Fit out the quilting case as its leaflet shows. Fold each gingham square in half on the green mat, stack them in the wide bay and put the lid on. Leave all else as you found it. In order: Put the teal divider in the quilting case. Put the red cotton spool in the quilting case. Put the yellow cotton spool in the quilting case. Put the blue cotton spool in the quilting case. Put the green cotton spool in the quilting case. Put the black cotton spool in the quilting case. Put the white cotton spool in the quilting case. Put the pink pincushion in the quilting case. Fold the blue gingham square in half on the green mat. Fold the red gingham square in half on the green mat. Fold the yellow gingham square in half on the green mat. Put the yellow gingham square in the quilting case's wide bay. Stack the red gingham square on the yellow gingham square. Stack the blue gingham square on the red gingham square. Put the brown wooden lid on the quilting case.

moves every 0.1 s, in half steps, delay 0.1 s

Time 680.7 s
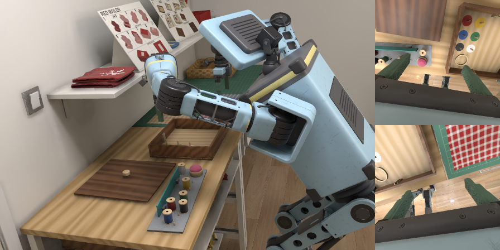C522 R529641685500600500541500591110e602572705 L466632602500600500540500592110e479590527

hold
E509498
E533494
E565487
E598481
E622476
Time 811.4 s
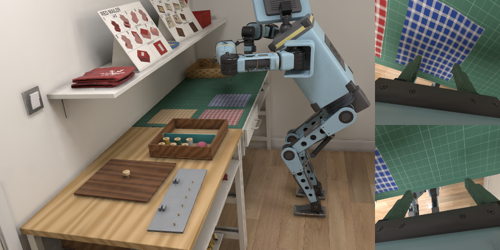C522 R589655865500600500532500595110e637613924 L547662802500600500512500599066e543616726

E525504
E553508
E585513
E614517
E637521
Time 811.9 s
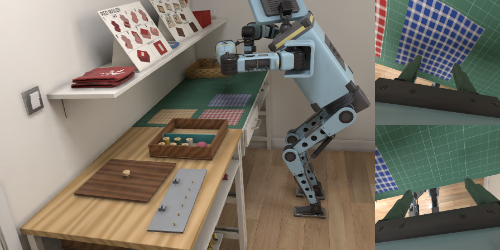C522 R589655865500600500532500595110e637613924 L547662802500600500512500599066e543616726

E651523
E657524
E654524
E641522
E620519
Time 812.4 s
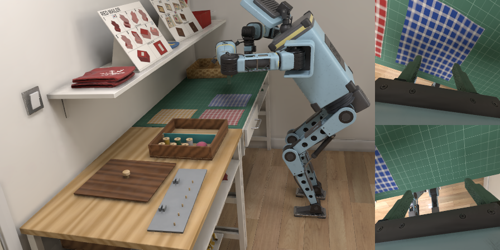C522 R589655865500600500532500595110e637613924 L547663802500600500512500599066e543616726

E591514
E557509
hold
hold
hold
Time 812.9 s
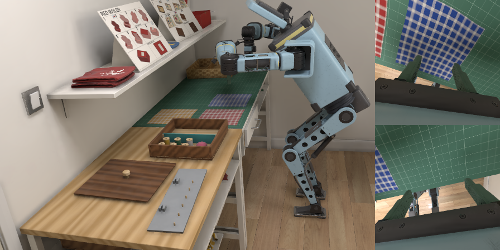C522 R589655865500600500532500595110e637613924 L547662802500600500512500599066e543616726

hold
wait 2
R494506476500500500494 L490504503500502500497
R485514451500500500485 L478510506500506500495
R477520428 L469516507500508500496
R474524414500500500491 L465516509500510500495
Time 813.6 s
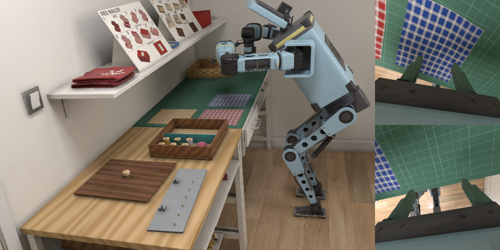C522 R588656860500600500532500595095e631614922 L545663803500600500514500599061e543617726

R473524408 L463516512500512500496
R473526406498500500491e420500441 L461518512500510500494
R473526406e424502435 L461518510500510502500
R473524408500500500490 L463518510500512502496
R475524408 L463518512500512500500
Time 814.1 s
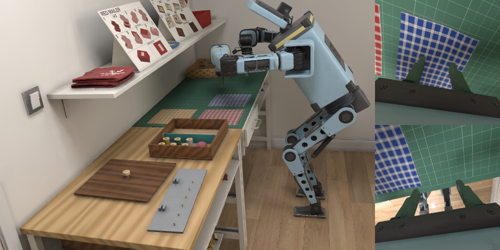C522 R580663836501600500532500595077e609615907 L535668806500600500524500597050e543619729

R473526408498500502491 L463516512500510500500
R473526408 L471514509502508500500
R473524408498500500491 L478510506502506502500
R473524408e458508416 L488512501
R475524410500500500495e464506415 L496516500500500500497
